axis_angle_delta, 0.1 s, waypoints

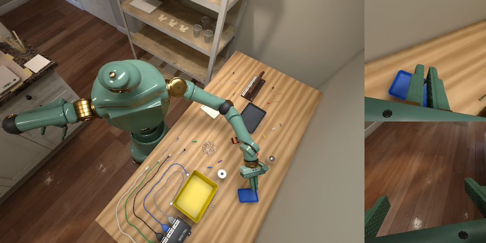R 34 -565 52, 67 -54 -51, -50 -83 23, 110. L 698 463 168, 82 -6 -57, -8 -100 0, 7. Base. Camera 671 84 1108, -41 14 -90, 30 95 1

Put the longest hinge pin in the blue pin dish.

right position: 0.0 0.0 0.1; rotation: 0.74 0.26 0.62 0.7
left position: 1.1 0.2 -1.8; gripper: 0.0
base: 0.0 0.0 0.0
